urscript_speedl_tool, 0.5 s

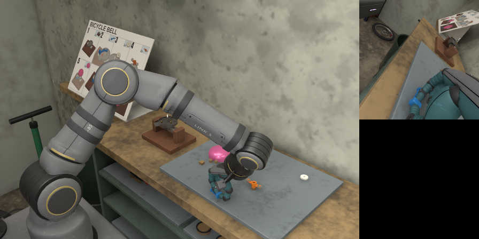R 80 621 741, 0 100 0, -47 0 88, 2, tips 15 26 90, 16 43 91, 6 37 56. Base. Camera 634, -1 48 88, 100 3 0

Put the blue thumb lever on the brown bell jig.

speedl(in_tool([-0.001, 0.006, -0.069, 0.00, 0.00, 0.15]), a=5)
rq_move(255)
set_thumb([0.000, 0.000, 0.000])
set_index([0.000, 0.000, 0.000])
set_middle([0.000, 0.000, 0.000])
set_base([0.000, 0.000, 0.000])
